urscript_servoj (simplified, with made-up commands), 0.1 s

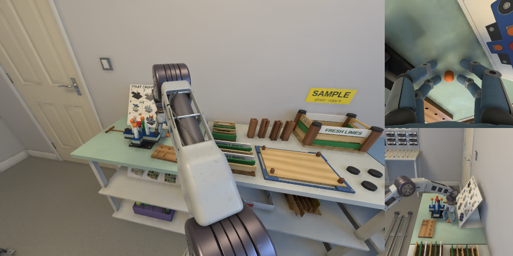R joints 32 54 64 -2 67 69, 890 -375 17, -11 2 -99, -17 -98 0, 43, tips 18 -29 146, 18 29 146, -18 24 147, -18 -24 147. Torso joints 315. Base. Head -52 31. Camera 295 119 511, 52 -68 -51, -79 -61 0
servoj([0.5603, 0.9454, 1.1241, -0.0420, 1.1771, 1.2020])
rq_move(169)
set_thumb([0.018, -0.029, 0.146])
set_index([0.018, 0.029, 0.146])
set_middle([-0.018, 0.024, 0.147])
set_ring([-0.018, -0.024, 0.147])
set_torso([0.315])
set_base([0.000, 0.000, 0.0000])
set_head([-0.9152, 0.5405])

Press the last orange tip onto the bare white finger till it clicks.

servoj([0.5640, 0.9219, 1.1639, -0.0373, 1.1493, 1.1969])
rq_move(183)
set_thumb([0.018, -0.025, 0.147])
set_index([0.018, 0.025, 0.147])
set_middle([-0.018, 0.023, 0.147])
set_ring([-0.018, -0.023, 0.147])
set_base([0.000, 0.000, -0.0001])
